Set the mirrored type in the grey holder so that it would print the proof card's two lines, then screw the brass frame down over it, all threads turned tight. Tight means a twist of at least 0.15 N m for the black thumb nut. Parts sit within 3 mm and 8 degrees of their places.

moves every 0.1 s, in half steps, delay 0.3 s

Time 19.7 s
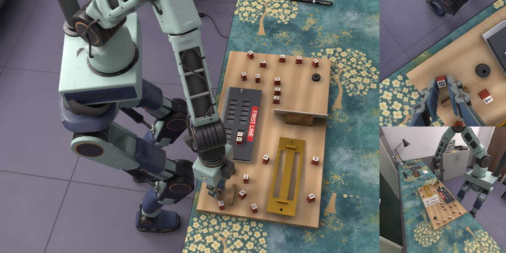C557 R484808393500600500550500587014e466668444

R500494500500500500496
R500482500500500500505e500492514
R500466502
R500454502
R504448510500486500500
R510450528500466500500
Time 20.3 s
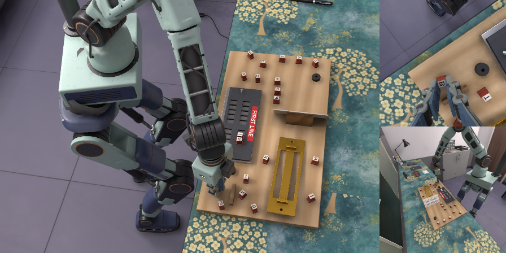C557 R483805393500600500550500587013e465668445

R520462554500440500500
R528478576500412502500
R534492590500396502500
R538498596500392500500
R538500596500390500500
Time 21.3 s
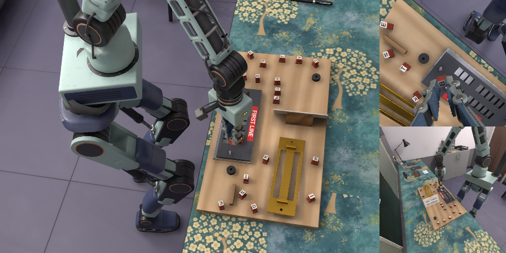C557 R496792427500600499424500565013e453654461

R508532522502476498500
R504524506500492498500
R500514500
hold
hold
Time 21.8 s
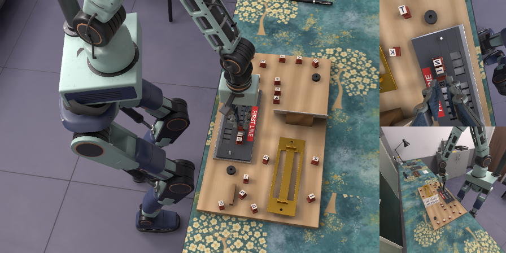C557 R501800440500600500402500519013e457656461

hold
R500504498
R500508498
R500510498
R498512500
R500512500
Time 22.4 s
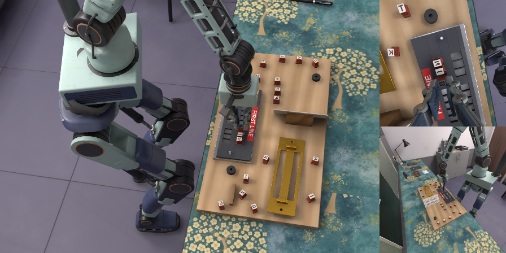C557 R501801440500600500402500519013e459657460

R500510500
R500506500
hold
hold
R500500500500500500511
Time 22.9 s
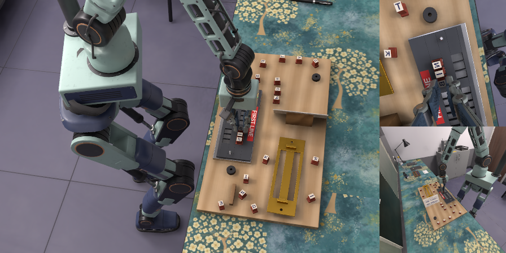C557 R501804440500600500402500519013e461658459

hold
hold
hold
hold
R500492500
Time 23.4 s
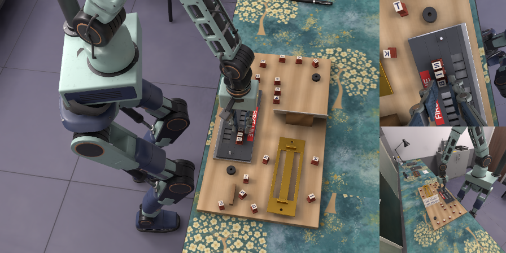C557 R501804440500600500402500519025e461658459

R500484498500502500500
R500474492500510500500
R502470480500524500500
R502478456502552500500e500498504
R502490432502580500500
R504498416500598500500
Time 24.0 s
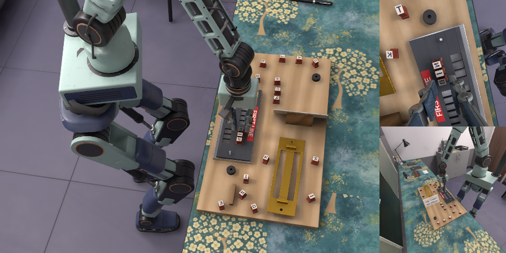C557 R501801439500600500402500522025e458657460

R504502410500606502500
R504504408500608500500
R502508410500606500500
R502514422500590500500
R504520442500570500500
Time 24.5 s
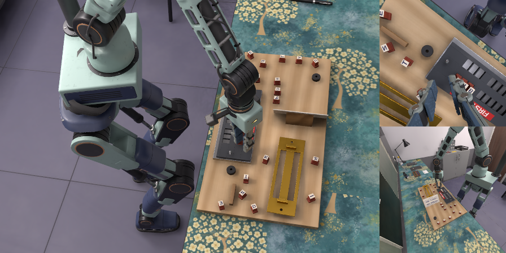C557 R502798421500600500443500582025e462660458

R502520466498542500500
R500514486498516500500
hold
R500502500
R500500502500500498500
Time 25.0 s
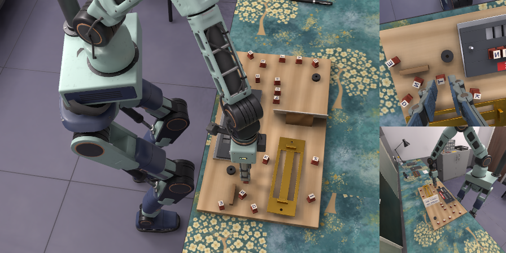C557 R503802403500600501513499599025e470668452

hold
R500500500500500500500
hold
R500508498
R500514498
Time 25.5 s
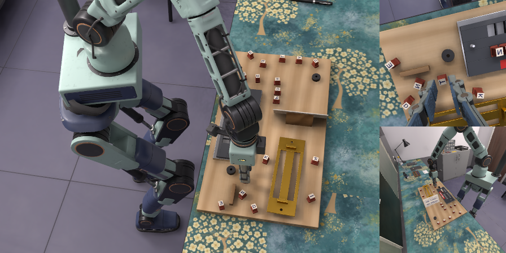C557 R503803403500600500515500599025e470668452

R500520500
R500520500
R500514500
R500504500500500500485
hold
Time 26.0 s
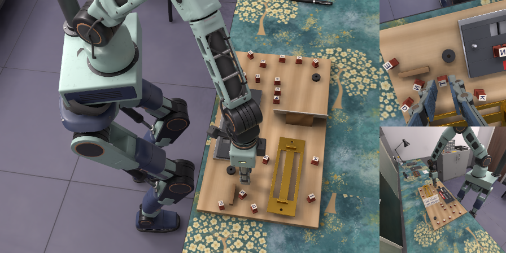C557 R503806402500600500515500599025e471669451

hold
hold
R500498500
R500486500500500500496
R500470502500498500505
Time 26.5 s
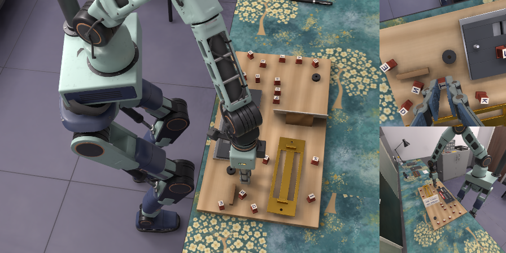C557 R503807402500600500515500599014e472670450

R500452510500492500500
R500442522500480500500
R500446548500454500500
R500458574500428502500
R500476592500410502500e464464540
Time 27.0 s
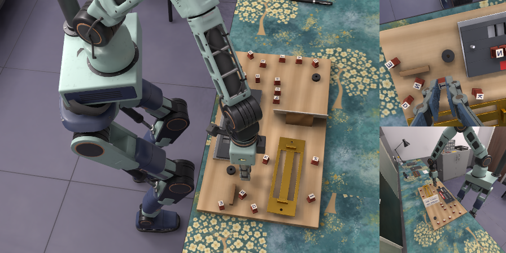C557 R503802403500600500513500599013e469667452

R500494596500404500500
R500502600500402500500
R502502600500402500500
R502506598500406500500
R500514582500420502500
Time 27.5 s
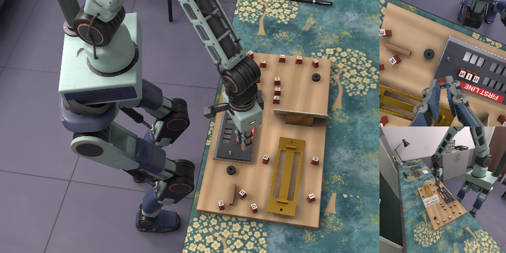C557 R503792423500600500448500585013e459657462

R500528556502444502500
R500538534502468500500
R500534514502486498500
R500522504
R500510498
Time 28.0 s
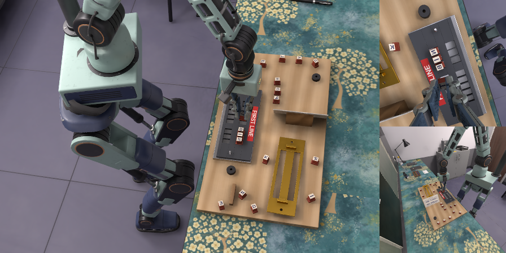C557 R502796446499600499403500525013e456654466

R500504498
hold
hold
R498504498
R498508498
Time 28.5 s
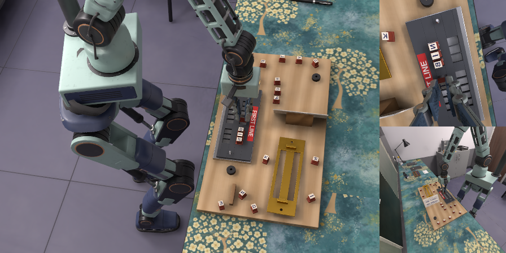C557 R503801447500600500402500518013e459656464

R500510498
R500512500
R500512500
R500512500
hold
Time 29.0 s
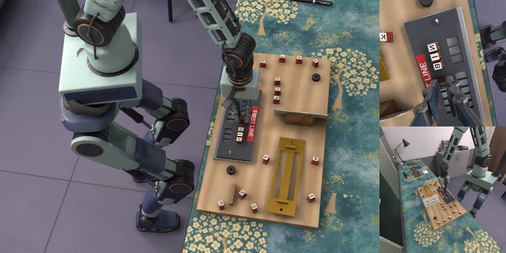C557 R502803447500600500402500519013e460657464

R500502500
hold
hold
R500500500500500500511
hold
hold
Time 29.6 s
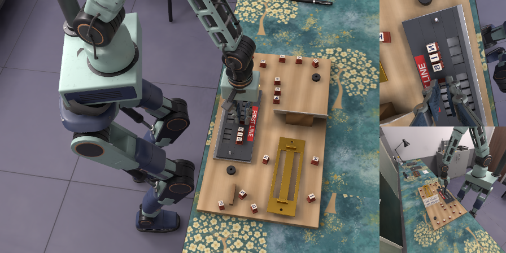C557 R502805447500600500402500519013e462658463

hold
R500498500
R500492500
R502482502500502500500
R508472508500504500500
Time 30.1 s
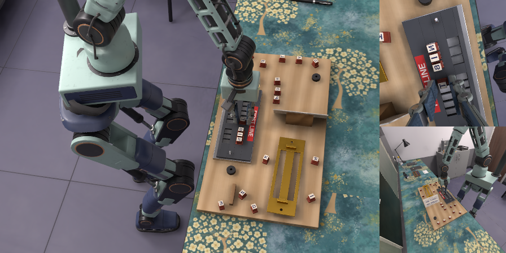C557 R502805447500600500402500519025e462658463

R520466518500508500500
R546466540500520502500
R570474562500532502500
R588486578500538500500
R592496580500540500500
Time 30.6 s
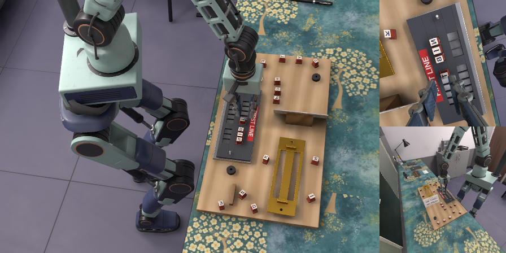C557 R505798450500600500403500524025e459656466

R598500584500542500500e552534560
R598502584502544500500e550538560
R598502586502544498500
R594504584500544498500
R596512586500544498500
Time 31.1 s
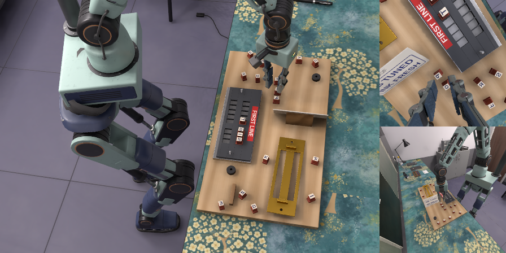C557 R529795471499600500418500557025e469661480

R592520580500540498500
R580528570502536498500
R560530554502528498500
R536524530502516498500
R516514510500506498500
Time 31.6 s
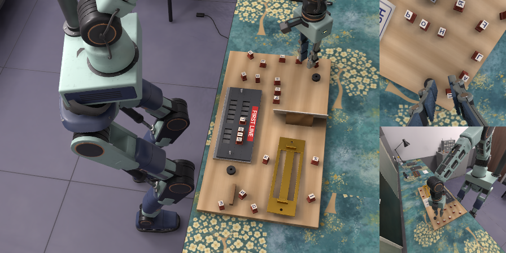C557 R555799493499600499446500584025e482675495

R504506500
hold
hold
hold
R500506500
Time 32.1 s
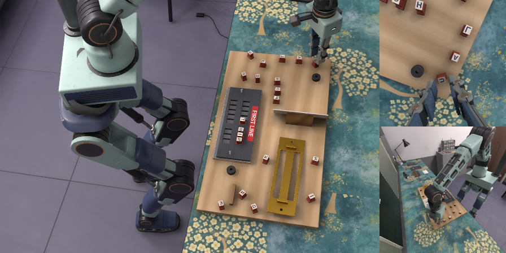C557 R561803499500600500455500589025e488685499

R502514500
R502520500
R500520500
R498514500
R500504500500500500485
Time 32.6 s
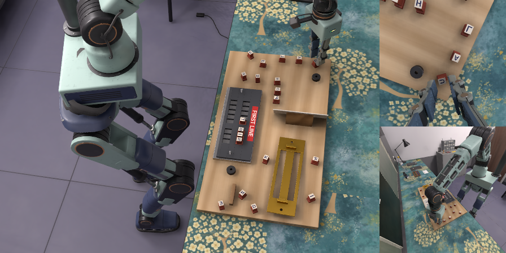C557 R562805499500600500455500589025e489685499

hold
hold
hold
hold
R500492500500500500496
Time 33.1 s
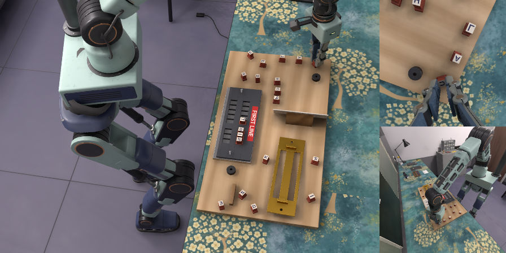C557 R562807499500600500455500589014e490687499

R500482500500500500505
R498470500
R494464496500498500500
R480464484500490500500
R462468468500482500500
R436482446500470502500
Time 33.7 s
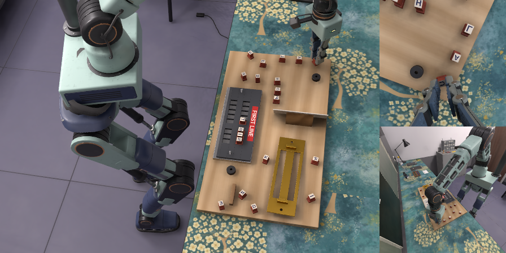C557 R561804499500600500455500589013e488685499

R414494430500462502500
R406498426500458500500
R404498424500456500500
R402500422498456502500
R402502422498456502500
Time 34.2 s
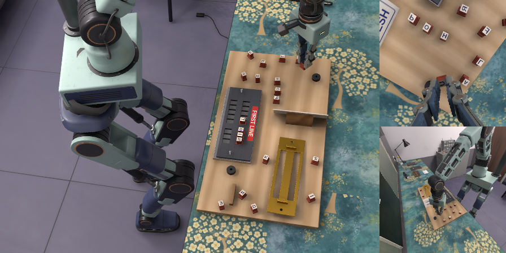C557 R548798488500600500437500578013e480672492

R404500424498456502500e456464456
R402500422500456502500e454468456
R408502426500458502500
R418506434498464502500
R446512456498476502500
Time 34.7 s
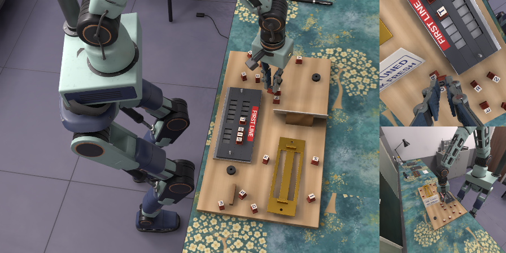C557 R522797467501600500411501546013e467659478

R468516474498484502500
R488514490
R498510498500498500500
R500506500
hold
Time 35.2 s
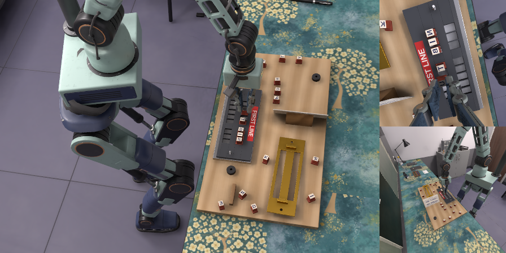C557 R504800453500600500402500519013e459655468

hold
hold
R500502500
R500506500
R500510500
R500512498
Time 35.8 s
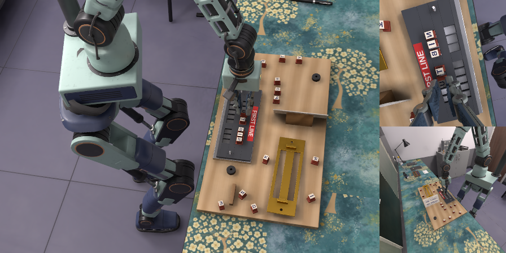C557 R503801452500600500402500518013e460656468

R500512498
R500512500
hold
hold
hold
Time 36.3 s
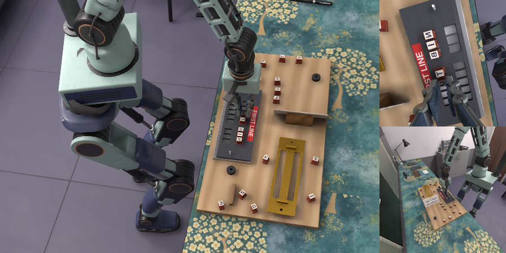C557 R503804452500600500402500518013e462657467

R500500500500500500511
hold
hold
hold
R502492500
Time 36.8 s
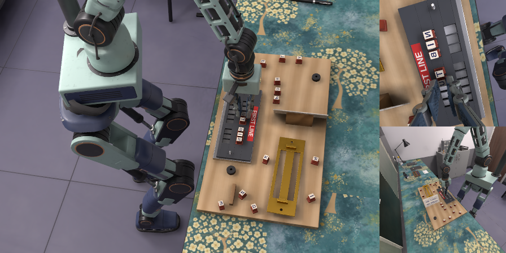C557 R503804452500600500402500519019e463658467

R504478498
R516460486500502500500
R538444466500506500500
R564444446500510500500
R586458428500510500500
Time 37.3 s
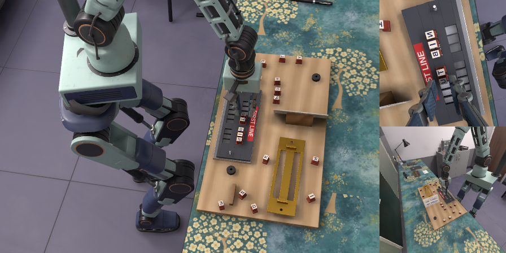C557 R504801452500600500402500519025e461657467

R598478418500512500500
R600494416500512500500
R600510418500512500500
R600526416500512498500
R594540422500512498500
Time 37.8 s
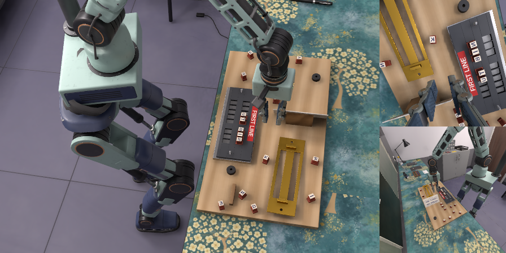C557 R525790435500600500404500528025e464660463

R576552436498510498500
R552550460498506498500
R526536480
R510518494
R504506500
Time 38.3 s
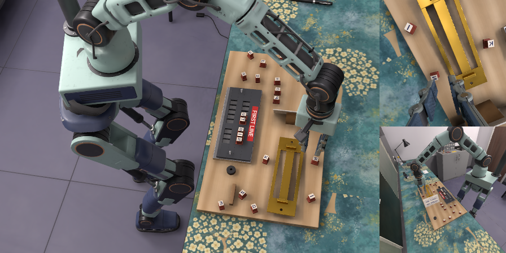C557 R548800415499600500407499537025e482681451

hold
hold
R500500500
R498502498
R494502494
R494506494
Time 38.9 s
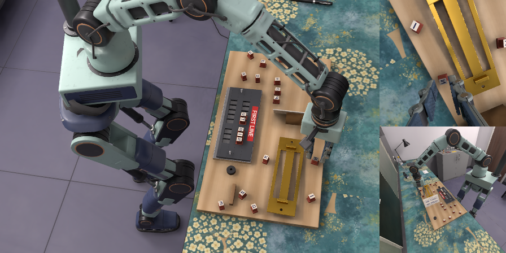C557 R551803414500600500407500538025e485687449

R498512496
R500516500
R500516500
R498512500
hold
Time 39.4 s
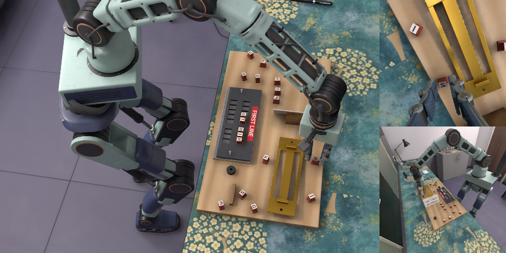C557 R550805413500600500407500538025e485687448

R500502500500500500485
hold
hold
hold
hold
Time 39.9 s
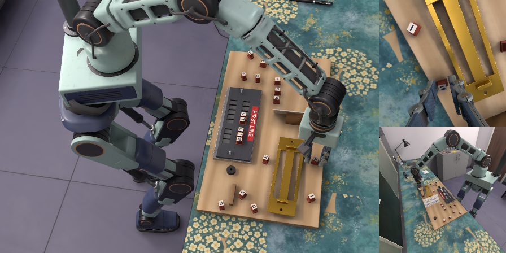C557 R550807413500600500407500538024e486688448

hold
R500490500500500500496
R500476500500500500505
R496456502500506500500
R492436508500516500500e484460522
R480424520500536500500e476446538
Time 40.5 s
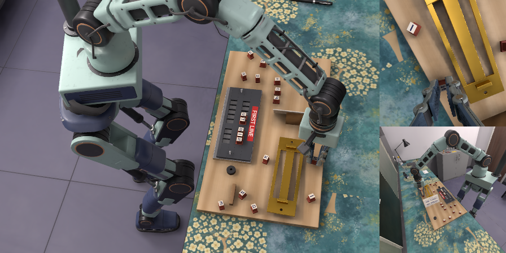C557 R550807413500600500407500538013e485688448

R466422536500566500500e468434552
R450428548502590502500e462430562
R444440554502602502500
R442462558502608502500
R442484558502610502500
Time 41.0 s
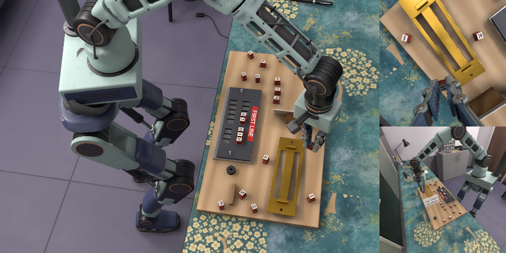C557 R545790417501600499422501563013e479676456

R442496558502612502500
R442500556502610502500
R440500558502610502500
R442500556502610502500
R440508558502612502500e470482556
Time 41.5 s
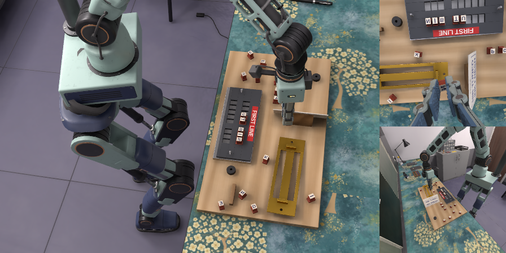C557 R530781432501600499511500599013e469661473

R442522558502610502500
R446538556502606502500
R450552550502598502500
R458562540500580500500
R474564526500550500500
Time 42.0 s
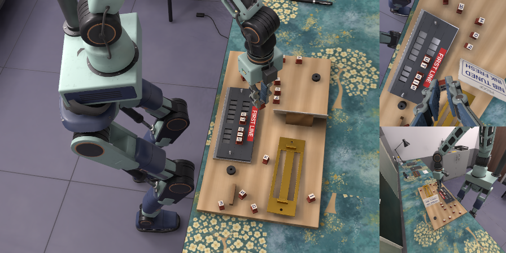C557 R513783448500600500591500542013e460655487

R488552512502524500500
R496536504
R498520500500502500500
hold
hold
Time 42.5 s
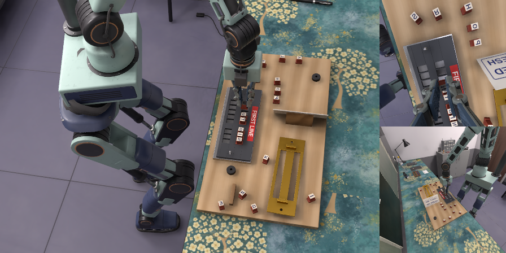C557 R504798456500600500598500482013e465659493

hold
hold
R502504498
R502510496500498500500
R500512498
R500514500
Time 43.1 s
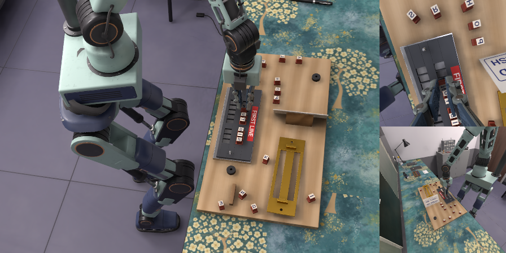C557 R504801456500600500598500481013e466660493

R500514500
R500512498
R500506500
hold
hold
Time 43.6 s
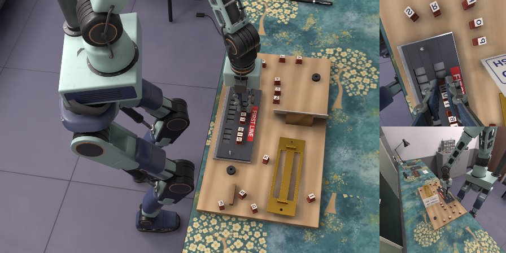C557 R504804456500600500598500482013e469662492

R500502500500500500511
hold
hold
hold
R500496500
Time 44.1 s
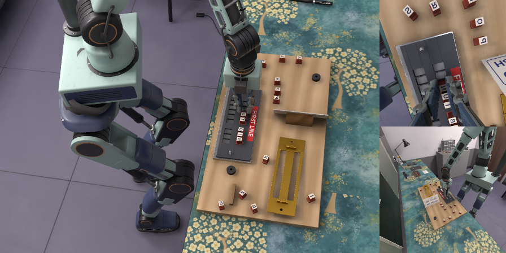C557 R504805456500600500598500482019e470662492

R500488500
R500480504500496500500
R502472512500486500500
R504474530500464500500
R508482556500434500500
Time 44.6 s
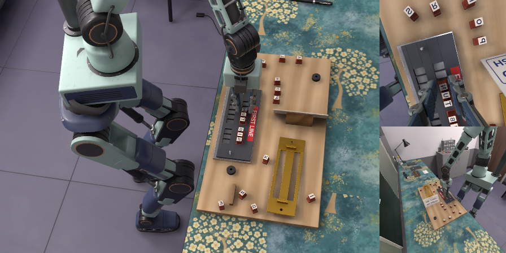C557 R504803456500600500598500482025e469662492

R512492576500412500500
R514496586500400500500
R514498592500394500500
R514500592500390500500
R514502592500392500500
